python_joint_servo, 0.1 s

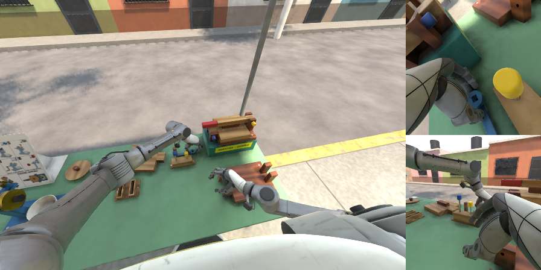R joints -7 56 -54 118 -67 -14 139, 363 -122 122, 17 67 -72, 93 13 34, 46, tips 13 19 134, 26 82 135, 7 82 136, -11 43 71. L joints 52 12 -61 62 72 -57 -43, 638 -54 20, 0 12 -99, 0 99 12, 45, tips 14 -20 134, 26 -82 135, 7 -81 135, -11 -43 71. Torso joints 823. Base. Head -12 49. Camera 131 -18 759, 64 -13 -75, -20 -98 0
right.servo_j([-0.127, 0.983, -0.934, 2.064, -1.173, -0.239, 2.419])
right.gripper.move(0.046)
right.move_thumb(0.013, 0.019, 0.134)
right.move_index(0.026, 0.082, 0.135)
right.move_middle(0.007, 0.082, 0.136)
right.move_ring(-0.011, 0.043, 0.071)
left.servo_j([0.906, 0.205, -1.065, 1.081, 1.251, -0.999, -0.751])
left.gripper.move(0.045)
left.move_thumb(0.014, -0.020, 0.134)
left.move_index(0.026, -0.082, 0.135)
left.move_middle(0.007, -0.081, 0.135)
left.move_ring(-0.011, -0.043, 0.071)
torso.move(0.823)
base.move(0.000, 0.000, 0.000)
head.move(-0.201, 0.852)

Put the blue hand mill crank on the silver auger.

right.move_thumb(0.014, 0.020, 0.134)
right.move_ring(-0.011, 0.044, 0.071)
left.servo_j([0.905, 0.206, -1.065, 1.082, 1.249, -0.998, -0.751])
left.gripper.move(0.042)
left.move_thumb(0.014, -0.023, 0.134)
left.move_index(0.026, -0.079, 0.135)
left.move_middle(0.007, -0.078, 0.135)
head.move(-0.200, 0.853)
